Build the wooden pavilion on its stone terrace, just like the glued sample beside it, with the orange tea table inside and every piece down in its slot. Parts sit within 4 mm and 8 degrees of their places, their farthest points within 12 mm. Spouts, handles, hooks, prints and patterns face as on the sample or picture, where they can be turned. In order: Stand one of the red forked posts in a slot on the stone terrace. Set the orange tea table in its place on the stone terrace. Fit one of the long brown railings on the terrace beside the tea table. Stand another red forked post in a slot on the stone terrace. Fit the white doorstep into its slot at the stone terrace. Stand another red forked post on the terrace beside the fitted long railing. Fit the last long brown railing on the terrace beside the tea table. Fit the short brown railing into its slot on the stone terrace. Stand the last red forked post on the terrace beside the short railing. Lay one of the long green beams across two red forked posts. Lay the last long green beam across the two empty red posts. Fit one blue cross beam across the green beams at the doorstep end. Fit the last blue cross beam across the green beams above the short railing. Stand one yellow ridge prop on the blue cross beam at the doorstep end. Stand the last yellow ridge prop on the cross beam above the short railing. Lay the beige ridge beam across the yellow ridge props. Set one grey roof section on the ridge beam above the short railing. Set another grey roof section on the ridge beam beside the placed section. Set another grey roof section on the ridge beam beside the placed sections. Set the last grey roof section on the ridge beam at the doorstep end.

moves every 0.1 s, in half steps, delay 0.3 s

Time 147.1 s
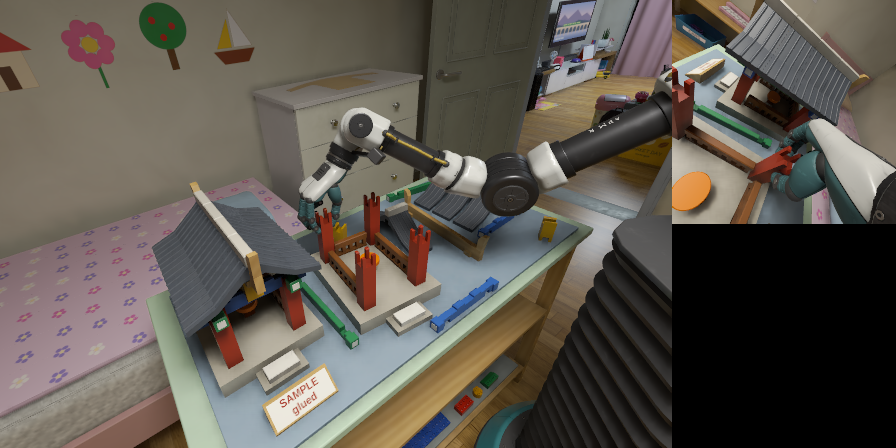C533 R486600405499600499411499455022t515526624i523563625m506564625r490543556l478542551e578576392

Rt500495500i500505500m500505500
Rt500493500i500510500m500509500r500500503l500499501
Rt500496500i500508500m500507500r500499504l501498506
Rt500499500i500505500r500498507l500499504
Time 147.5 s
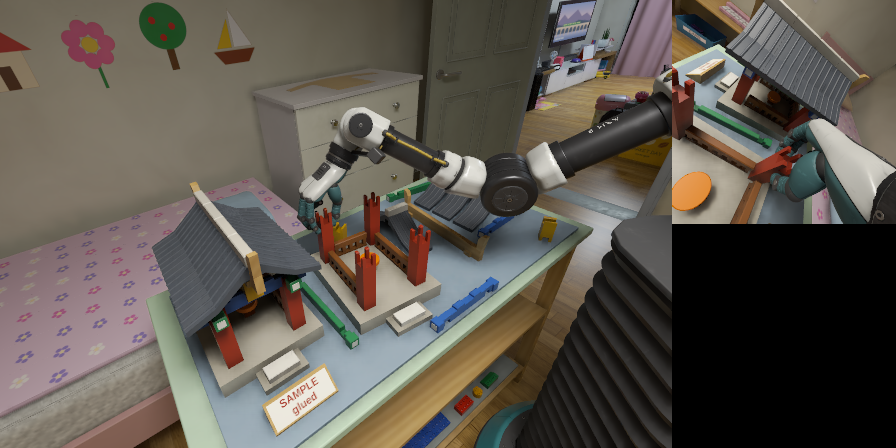C533 R487600405500600499411499455026t515524624i524565626m506565625r490543556l478542551e578576392

R502492500i500501500r500499504l500499503
R502472500r500501503l500500502
R502448500r500500502
R501436498r500500502
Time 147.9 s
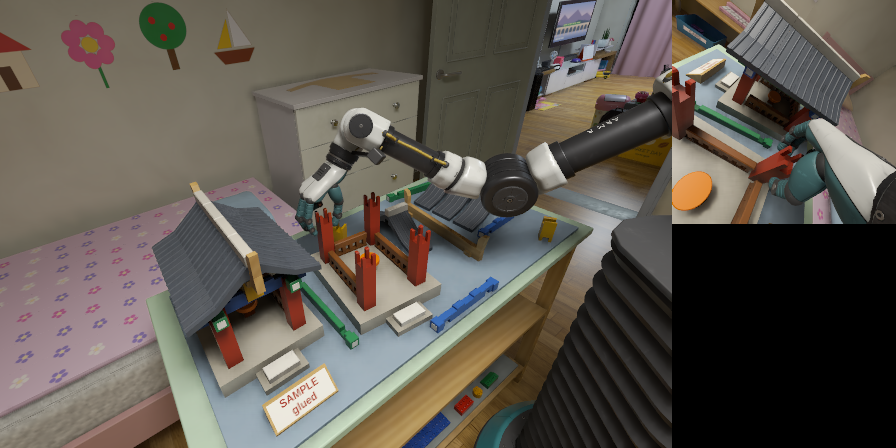C533 R487601405500600499411499454040t515519624i524574626m507574625r490541560l479540555e578576392

R504438499500502500500t500505500i500495500m500495500r500499503l501499503
R511450510502506501500r500499502
R522466523502512501500i500494500
R535478541505520503500t501500500i500499500m499500500
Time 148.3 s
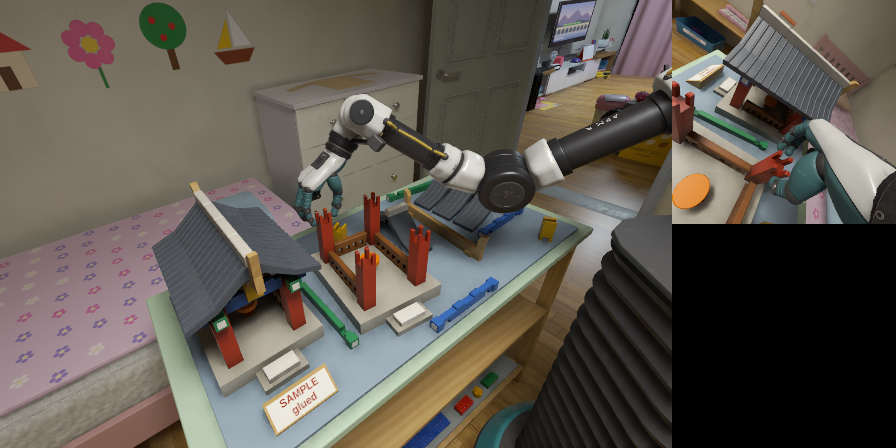C533 R487593405500600499411499455039t515520624i524574626m507574625r490541564l478540557e576574393

R544486553507528502500t500505499i500497499m500497499r500500499l500500499
R553494561509532502500t500502500i500499500m500499500r499500500l500501500
R558504568511536501500t500506499i500496499m500497499r500500499l500500499
R561514569511538503500t501512497i499493498m500494498r500500497l500500498
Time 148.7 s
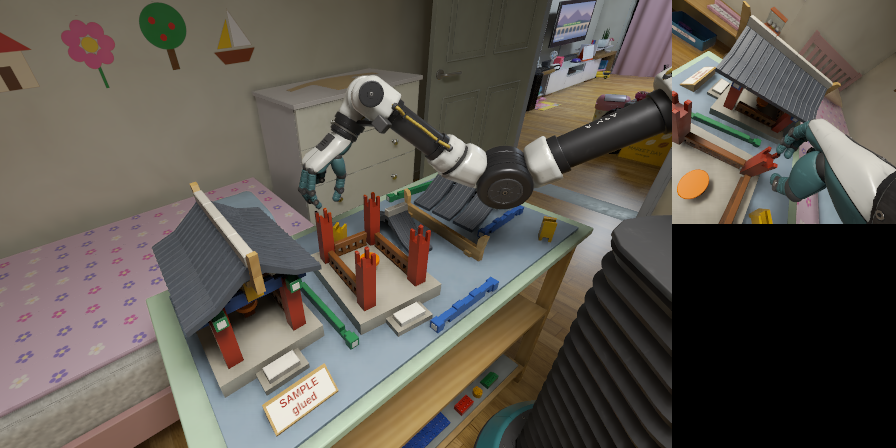C533 R490586410498600501407499462030t515524624i524568626m506569625r490540566l479539560e578574396

R561522569513538501500t500502500i500499500m500499500r501500500l501500500
R561526569512538499500t500495501i500503501m500502501r500500501l500500501
R559528570512536499500t499492502m500504502
R559528570512536499500
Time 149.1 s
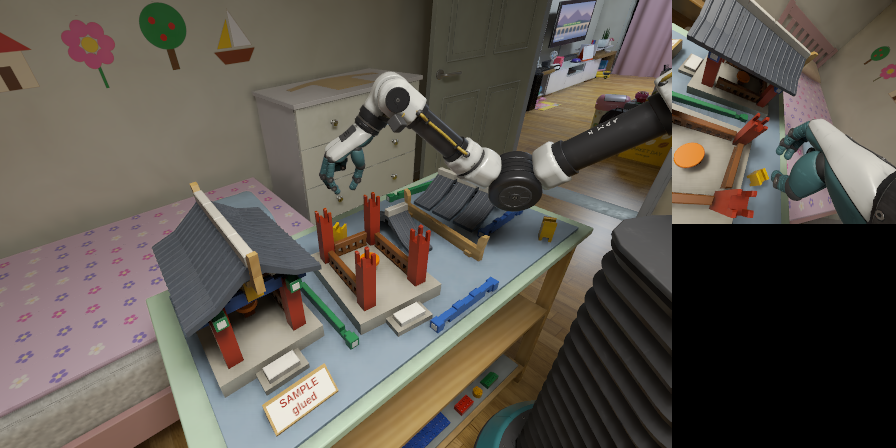C533 R501586424497600508401499486020t515530623i523564624m506566624r490540565l479539559e589581404

R561526569512536497500
R561526569512538497500
R561526569512538497500
R559526570511538495500
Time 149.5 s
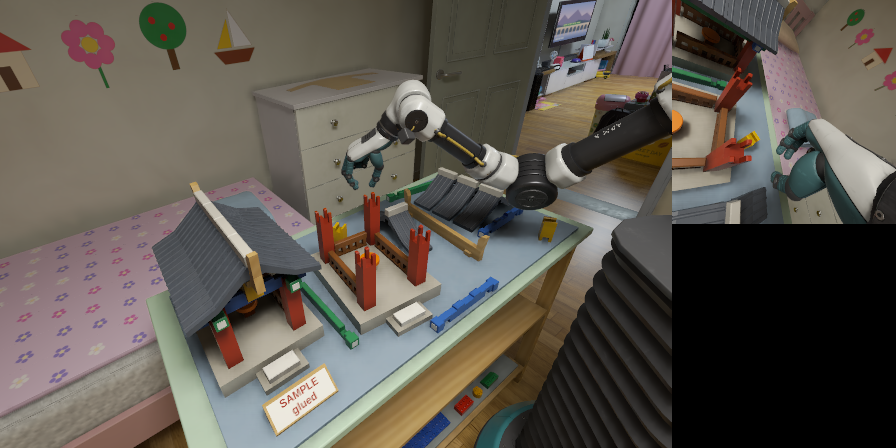C533 R513593439501599517401499512026t515527624i523567625m506568625r490540566l478539560e603586412

R561526571511538495500
R559526570511538495500
R559528570511536493500
R559528570508538492500
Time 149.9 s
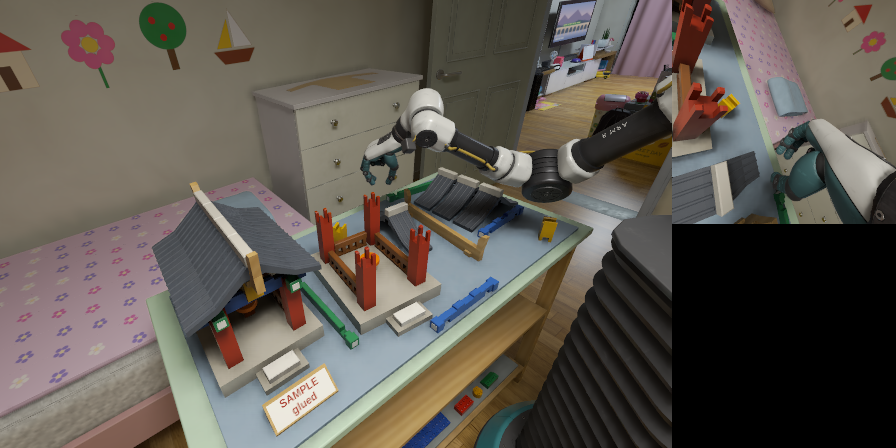C533 R526599453509597523407499538026t515526624i523567625m506568625r490540566l478539560e615586419

R559528572508538492500
R559528572508538492500
R561528571510538491500
R559526570508536492500
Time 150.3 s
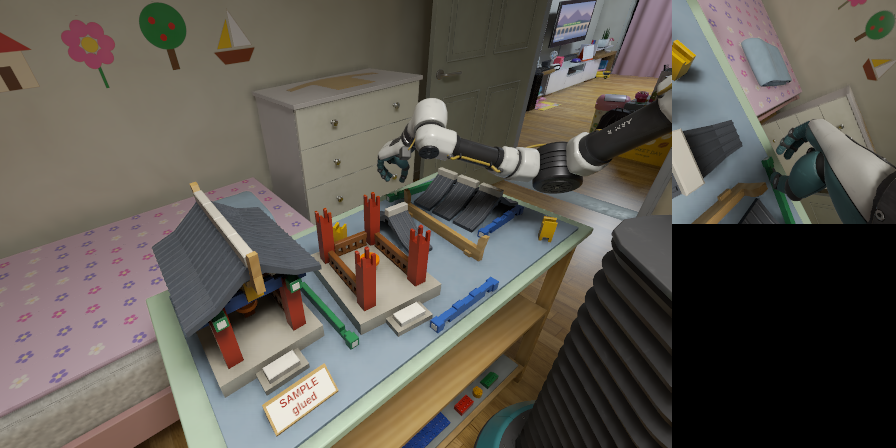C533 R538605468519595525420500561026t515526624i523567625m506568625r490540566l478539560e623584424

R556524566508534492500
R548524558506530492500
R541524547504526493500
R529524532503518495500
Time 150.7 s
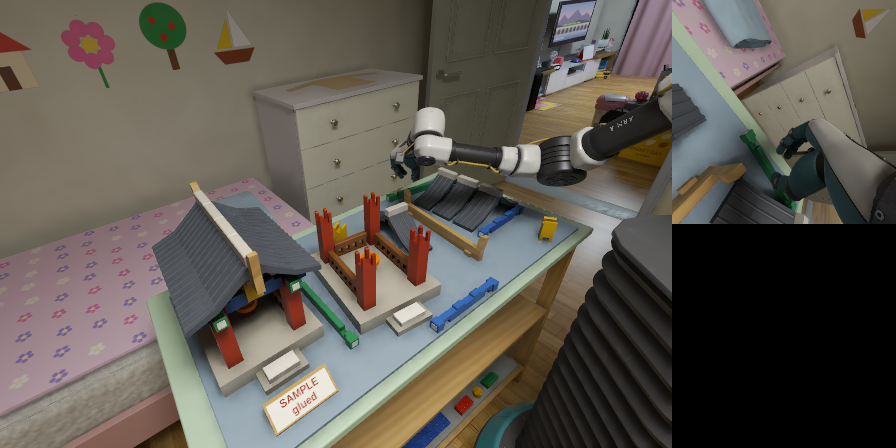C533 R551611483531592524439500579026t515526624i523567625m506568625r490540566l478539560e626582427

R519522520503510497500
R511512510
R505502503502502500500
R501496498
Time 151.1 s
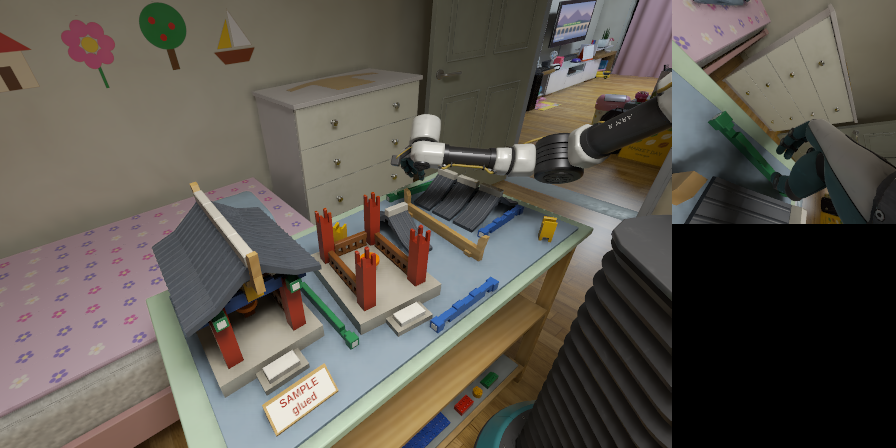C533 R559617494540590520455500589026t515526624i523567625m506568625r490540566l478539560e624581428

hold
hold
hold
R500508498
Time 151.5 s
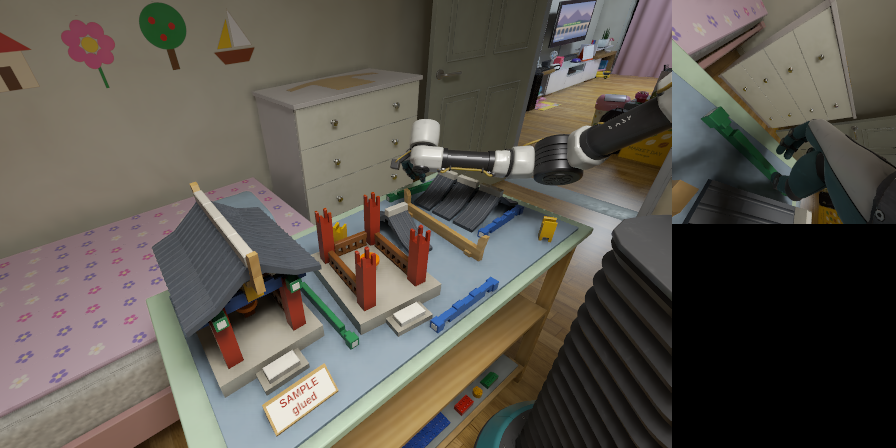C533 R561619495541589520457500590026t515526624i523567625m506568625r490540566l478539560e624582427

R498522499500498498500
R500532498
R501532498
R501526498
R501516498
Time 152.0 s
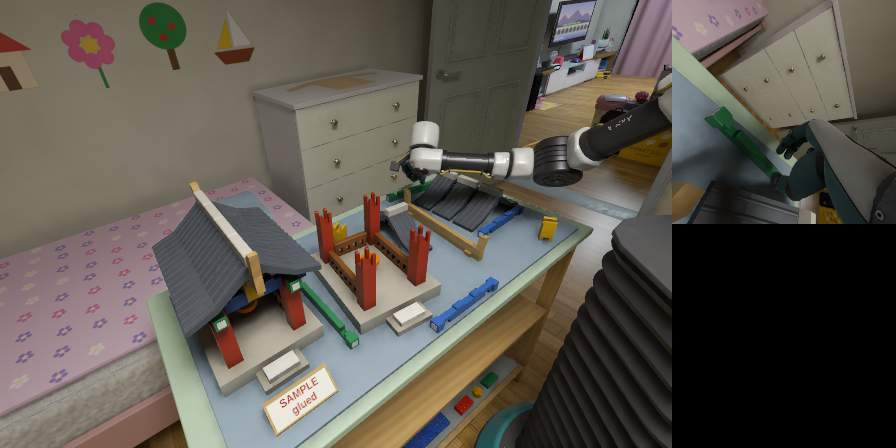C533 R560621495541589520456500590026t515526624i523567625m506568625r490540566l478539560e623583426

R502506500
hold
hold
Rt500505500i500495500m500495500
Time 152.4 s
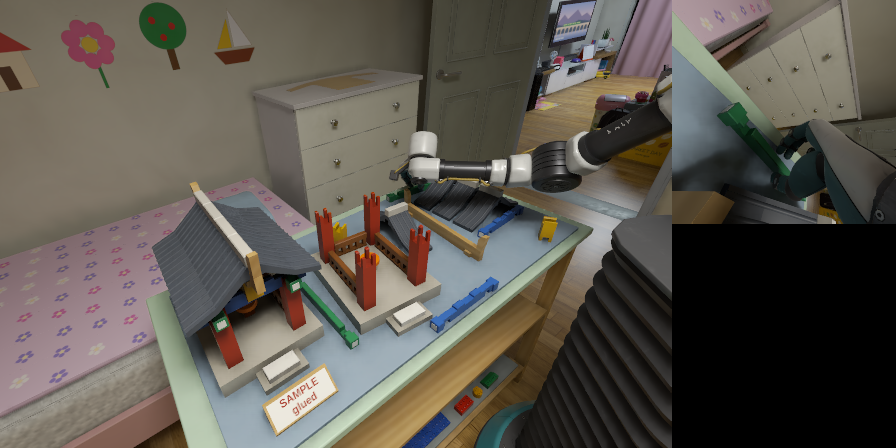C533 R560627495541589520456500590026t515526624i523567625m506568625r490540566l478539560e621584424

hold
Rt500505500i500495500m500495500
Rt500504500i500495500m500495500
Rt500503500i500495500m500495500
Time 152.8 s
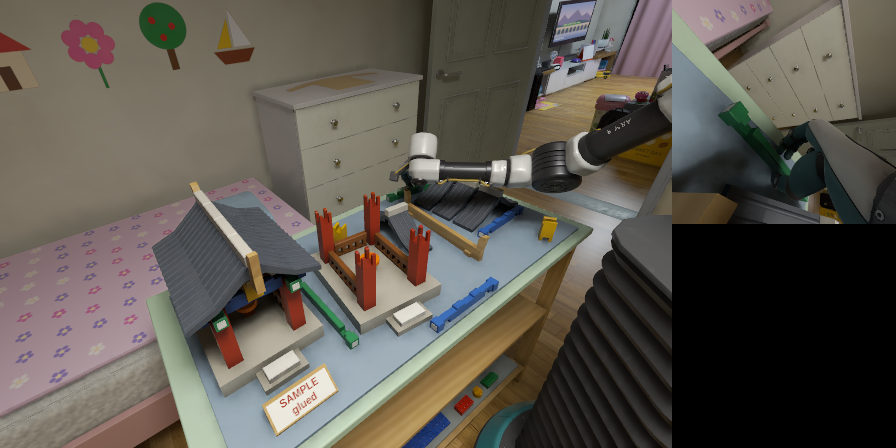C533 R560628495541589520456500590022t515528624i524565625m506566625r490540566l478539560e621584424

Rt500504500i500495500m500495500
Rt500504500i500494500m500494500
Rt500499500i500499500m500494500
Rt501508497i499496498m500496498r500500499l501500499
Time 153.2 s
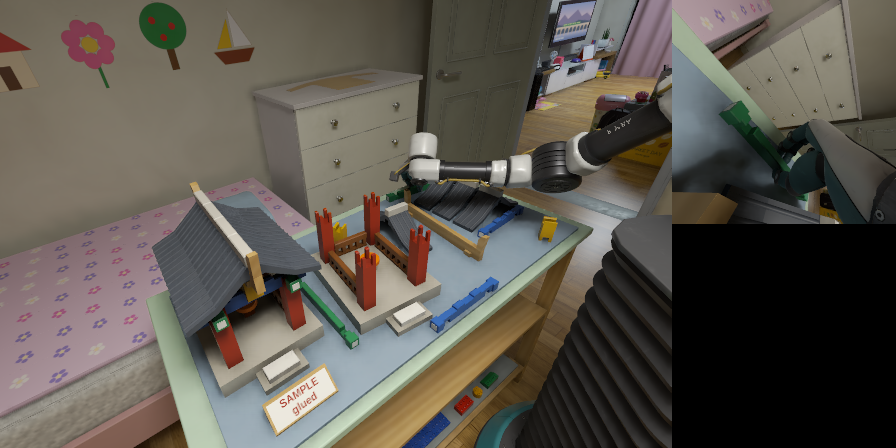C533 R560628495541589520456500590012t515533624i524559626m506559626r490540566l478539560e621584424

Rt502519493i498493496m499494495r500500497l501500497
R501496498t503527490i498489496m499491494
R501492498t502524491i498489496r500500497
R501486498r500500497l501501497
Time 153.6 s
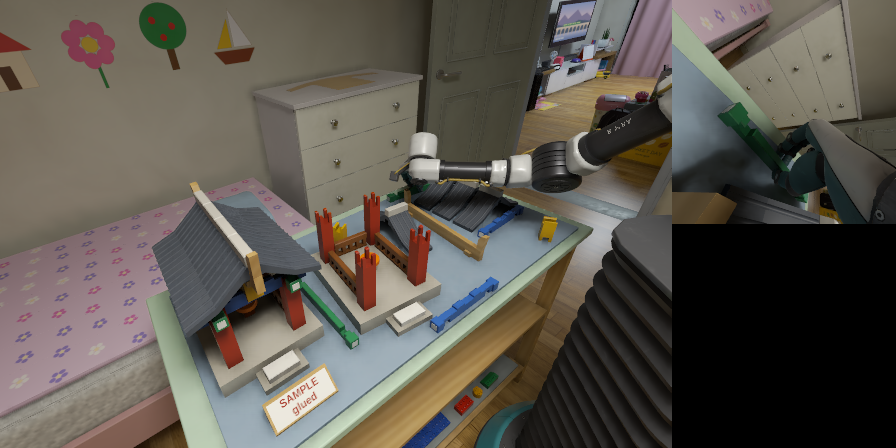C533 R560628495541589520456500590009t515532624i523557625m506556626r490540565l479539559e622584424

R501476498i498488495
R501470498r500500497
R501466498r500501497l500500498
R501470498
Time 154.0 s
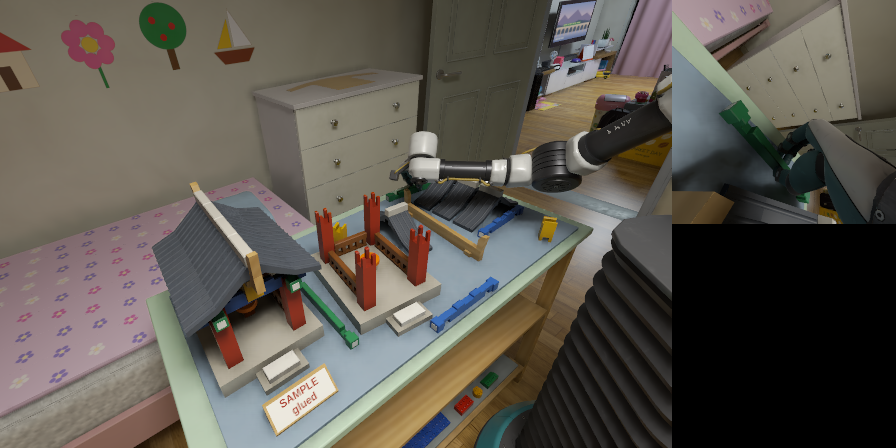C533 R560627495541589520456500590007t515535624i523557625m506557625r490540561l479539555e622584424

R501478498m499489495r500501497l500500498
hold
hold
Rr499501499l500501499
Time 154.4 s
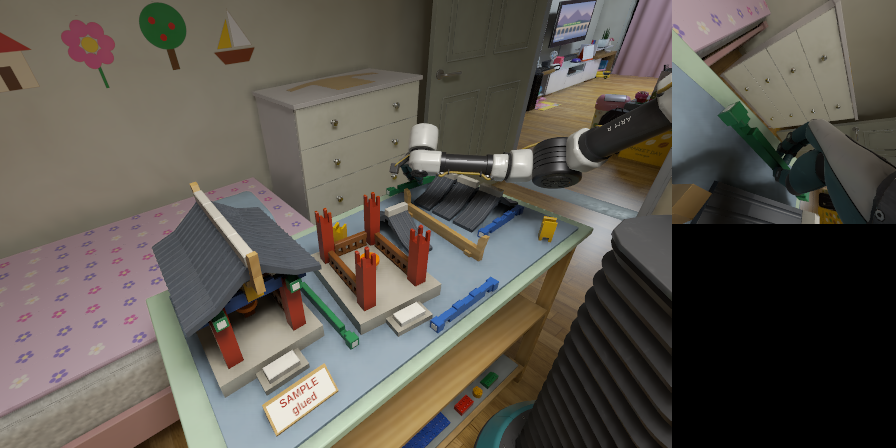C533 R560621495541589520456500590007t515535624i524557625m506557625r490541558l479540553e623583426

hold
R496488493500496500500
R485476481500490502500r500502499l500501499
R469462467500480502500
R455452452500472502500
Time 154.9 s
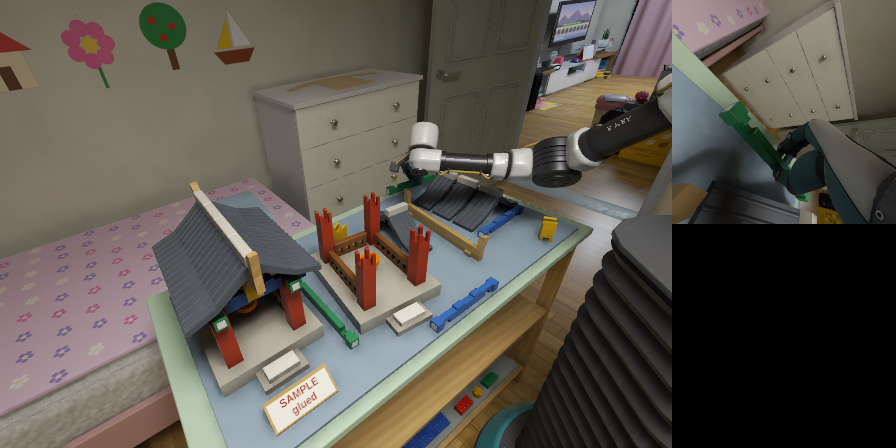C533 R560621495541589520456500590007t515535624i524557625m506557625r490542556l478541551e623582426

R444446442500468500500
R439444439500466500500
R437444438500464502500
R437442438500462502500
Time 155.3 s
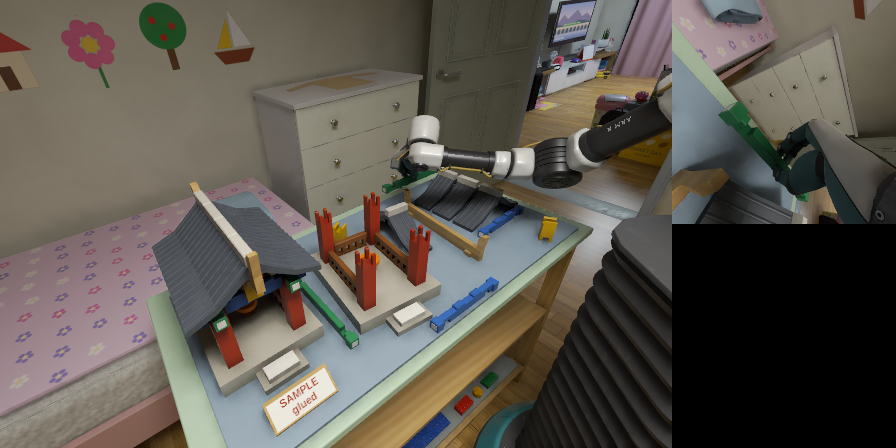C533 R552614488537589526443500582007t515535624i524557625m506557625r490543556l478542551e623583426

R438444435500462502500
R438444435500462502500
R439446437500462502500
R437444438500462502500
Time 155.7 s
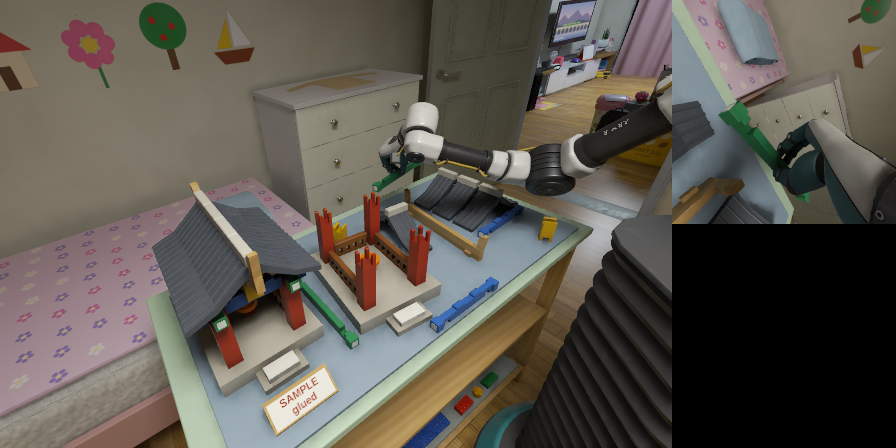C533 R539603476529589535424499565007t515535624i524557625m506557625r490544556l478542551e617585422

R439446437500462502500
R439448437499462502500
R441450439498464500500
R442450440500466502500
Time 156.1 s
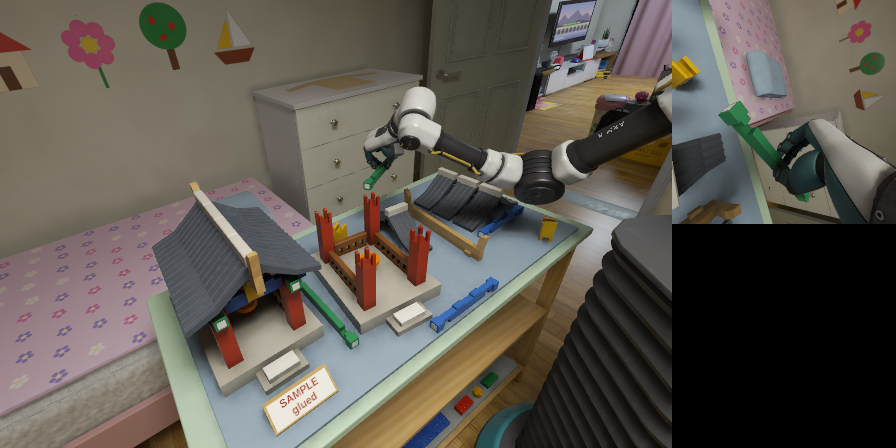C533 R525592464517589542409498542007t515535624i524557625m506557625r490544556l478542551e608586416

R448456447500468502500
R455464454499472502500
R466478465498478500500
R475492473500484500500
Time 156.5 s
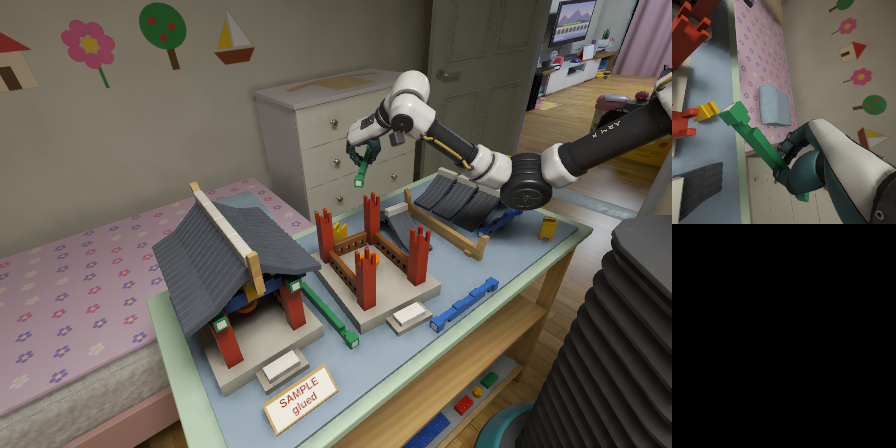C533 R513583452506589545402497518007t515535624i524557625m506557625r490544556l478542551e597584409

R485498483
R496498491500496502500
hold
hold
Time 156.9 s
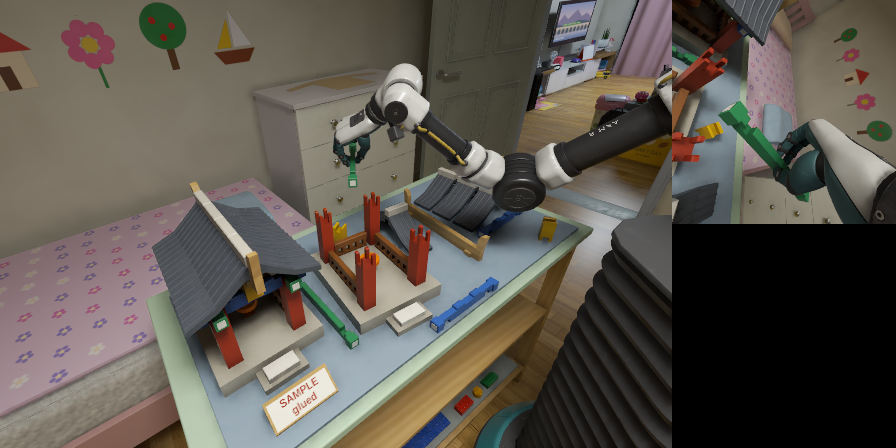C533 R505580446499590545400497504007t515535624i524557625m506557625r490544556l478542551e591582405

R501496498
B500500501
B496498508
B489494521
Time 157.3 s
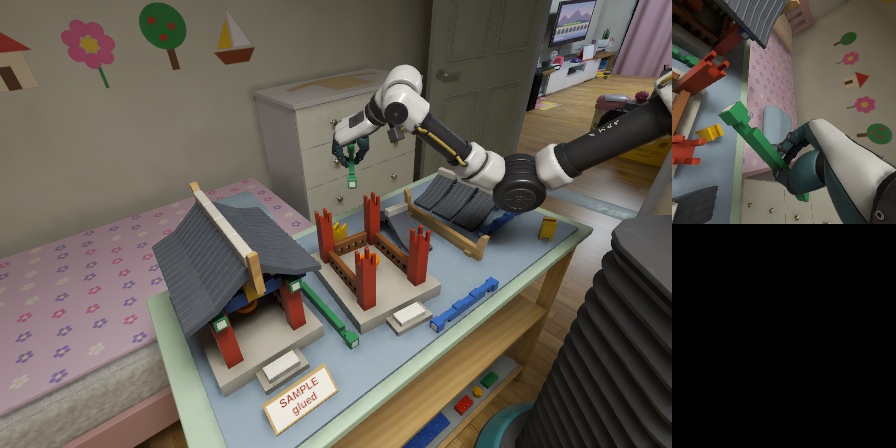C533 R505580445498590544400497503007t515535624i524557625m506557625r490544556l478542551e590582404

B481490536
B474485550
B468482561
B464479570
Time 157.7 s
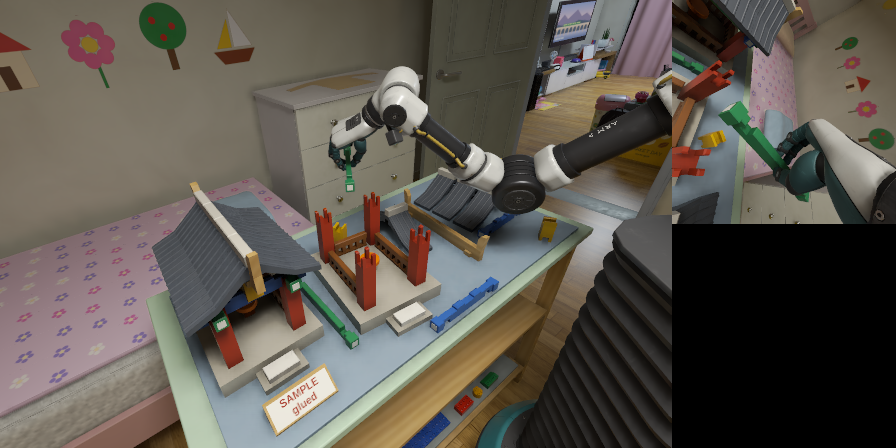C533 R502581441497590544400497499007t515535624i524557625m505557625r490544556l478542551e590582404

B462478575
B461477577
B462478575
B466479569
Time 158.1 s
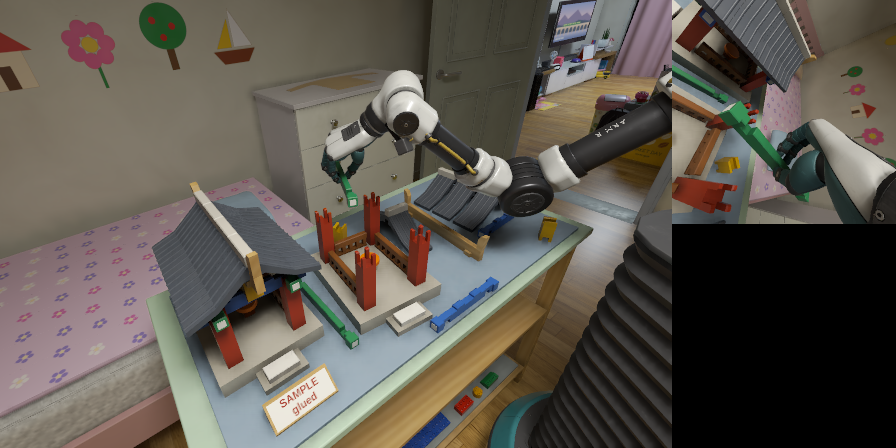C533 R498580421489590543402497481007t515535624i524557625m505557625r490544556l478542551e591582400

B470482559
B476486548
B483491534
B490495520
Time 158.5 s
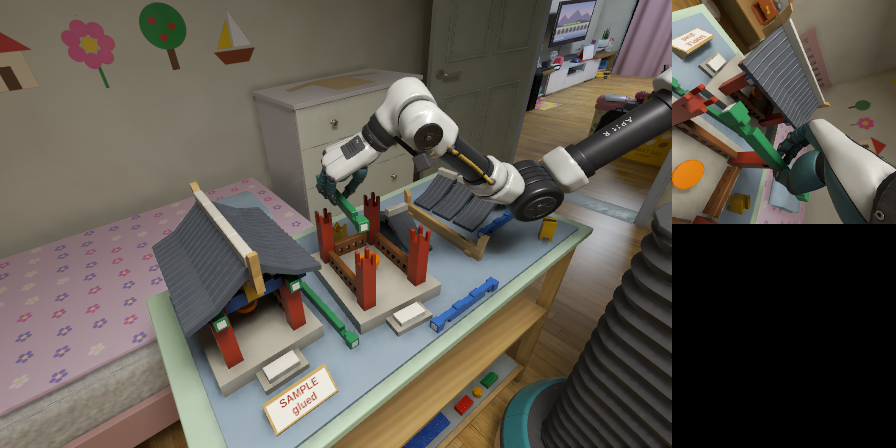C533 R497580397480590540408497461007t515535624i524557625m505557625r490544556l478542551e591582395

hold
hold
hold
R501508498 B500500501
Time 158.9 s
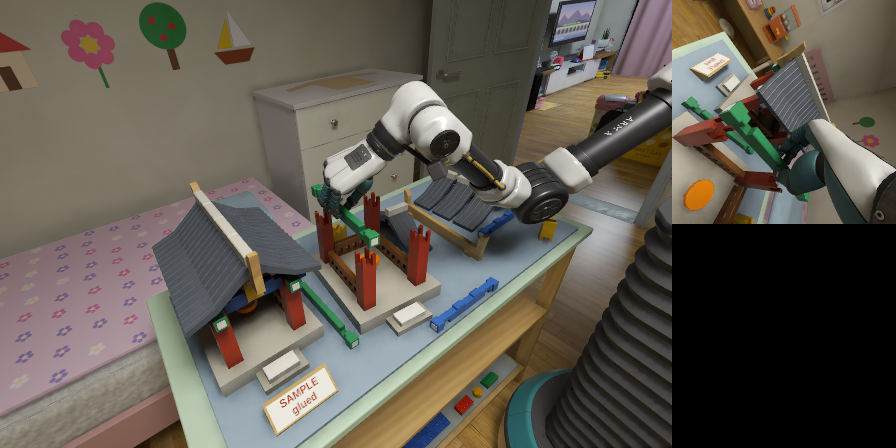C533 R497580387477590538412497453007t515535624i524557625m505557625r490544556l478542551e592582393

R503520495
R504524493
R503518495
hold
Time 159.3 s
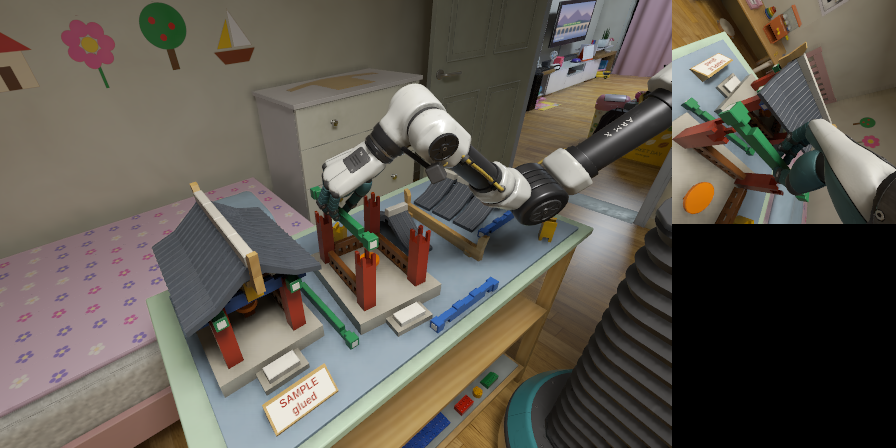C533 R497582386477590538412497453007t515535624i524557625m505557625r490544556l478542551e592582393

R501500498
hold
hold
hold
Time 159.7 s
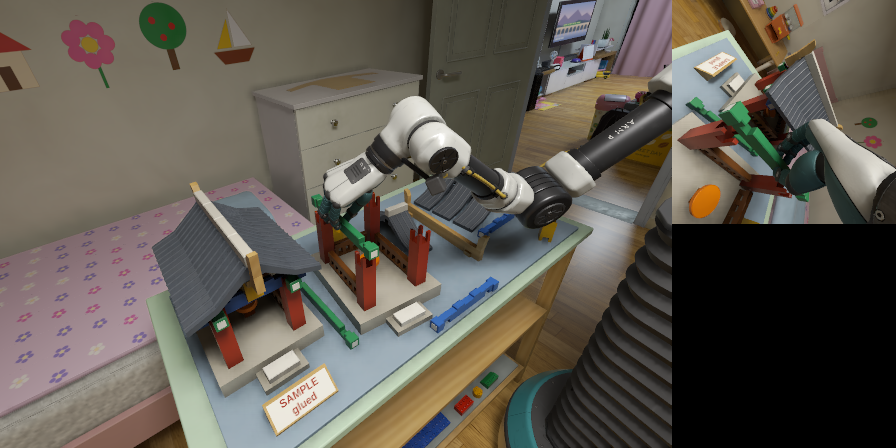C533 R497585385477590538412497453007t515535624i524557625m505557625r490544556l478542551e594584392

hold
hold
R504494501
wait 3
R501498498500498500500
R501500498
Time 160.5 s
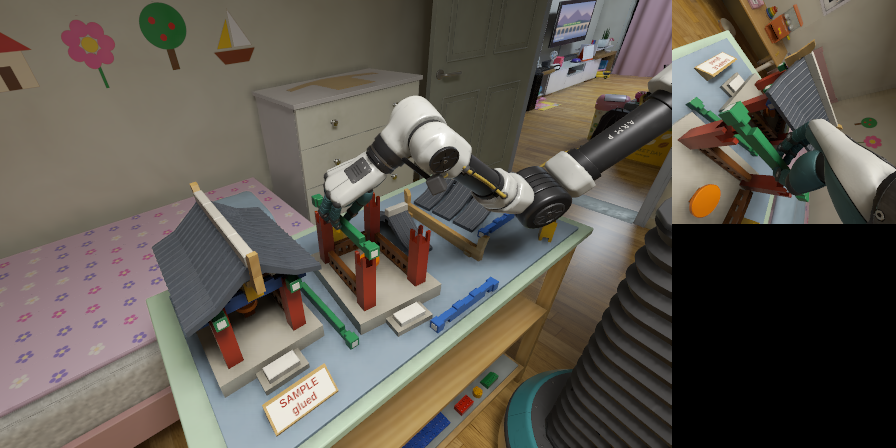C533 R497585386477590538412497453007t515535624i524557625m505557625r490544556l478542551e594584393

R502504500
R504506501
R504508499
R504508499
R502508500t503522491i497488495m500489494
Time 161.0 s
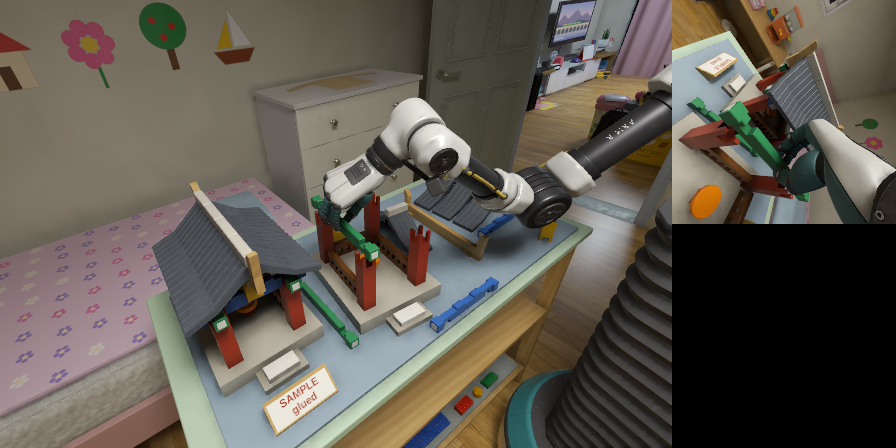C533 R497586385476590537412497452007t515535624i524557625m505557625r490544556l478542551e594585393

R502510500
R502512500
R503514497
R504512499
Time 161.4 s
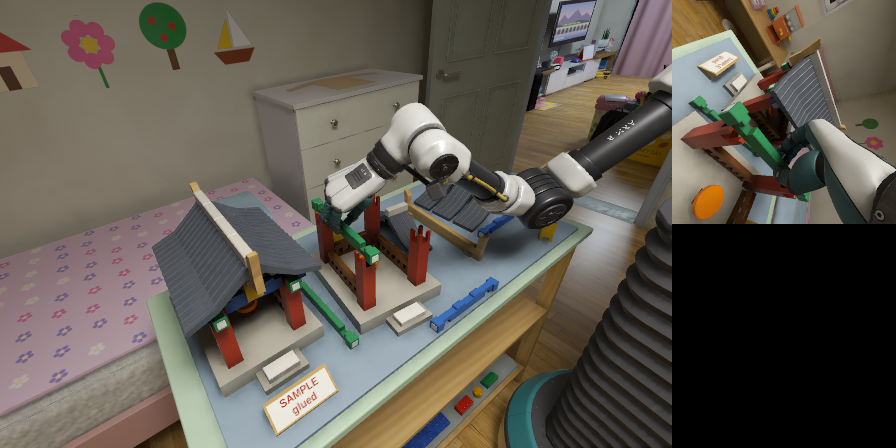C533 R497588386476590538412496452007t515535624i523557625m506557625r490544556l478542551e595585393

R504516499
R502516500
R502518500
R502516500
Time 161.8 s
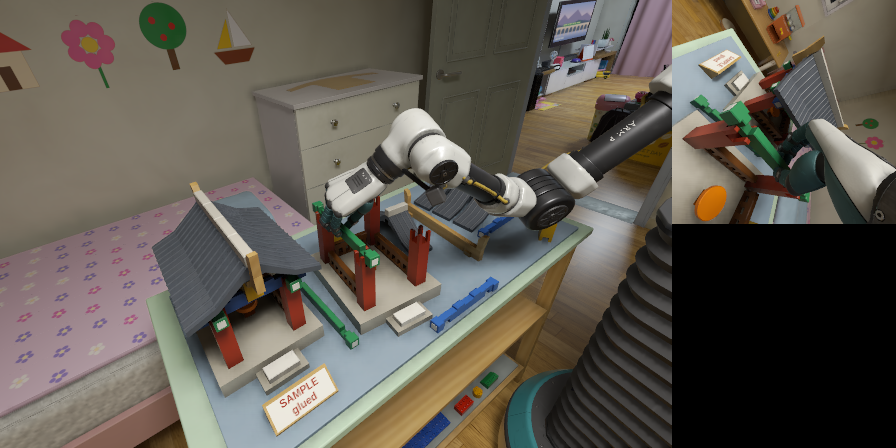C533 R497590385476589538412496452007t514535624i523557625m506557625r490544556l478542551e596586393

R504512499
hold
hold
R502504500502498500500
